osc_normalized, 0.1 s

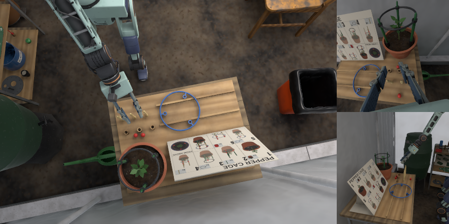R 550 189 226, 58 27 -77, 41 -91 0, 42. Base. Camera 688 327 1097, -17 0 -99, 3 100 0

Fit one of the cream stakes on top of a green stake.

[-0.103, 0.021, -0.098, 0.004, -0.004, -0.002, 0.38, 0.000, 0.000, 0.000]
